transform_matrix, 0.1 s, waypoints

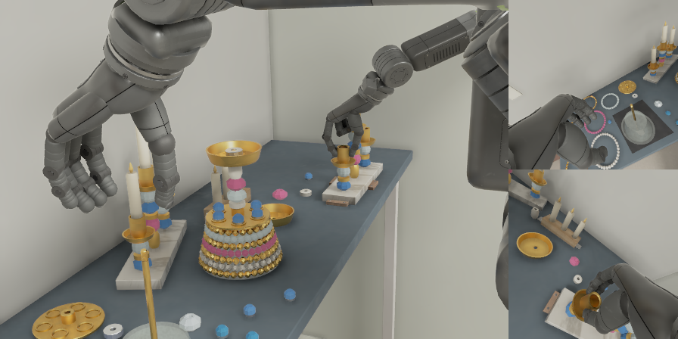R 381 -427 115, 0 0 -100, 100 -6 0, 21, tips 14 28 124, 24 64 125, 7 65 125, -10 42 56, -22 41 51. L 327 433 337, 0 -20 -98, -100 0 0, 47, tips 15 -16 124, 21 -78 126, 4 -78 125, -12 -78 122, -27 -80 109. Base. Camera 13 841 518, 40 -86 -32, -91 -41 -5
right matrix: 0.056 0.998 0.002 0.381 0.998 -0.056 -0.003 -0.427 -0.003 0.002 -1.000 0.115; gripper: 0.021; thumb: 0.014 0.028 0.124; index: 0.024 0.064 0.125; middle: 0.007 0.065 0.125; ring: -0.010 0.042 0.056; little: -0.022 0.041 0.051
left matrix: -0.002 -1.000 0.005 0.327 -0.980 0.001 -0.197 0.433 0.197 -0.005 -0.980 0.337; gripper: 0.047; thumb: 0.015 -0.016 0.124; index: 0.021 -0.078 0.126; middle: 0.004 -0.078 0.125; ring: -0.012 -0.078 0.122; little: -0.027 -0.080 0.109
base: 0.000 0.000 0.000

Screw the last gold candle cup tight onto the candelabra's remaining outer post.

right matrix: -0.227 0.974 -0.001 0.382 0.974 0.227 -0.001 -0.427 -0.001 -0.002 -1.000 0.116; gripper: 0.026; thumb: 0.014 0.025 0.124; index: 0.024 0.067 0.125; middle: 0.007 0.067 0.126; ring: -0.010 0.041 0.056; little: -0.021 0.041 0.051
left matrix: -0.002 -1.000 0.004 0.328 -0.980 0.001 -0.198 0.434 0.198 -0.005 -0.980 0.337; gripper: 0.048; thumb: 0.015 -0.015 0.124
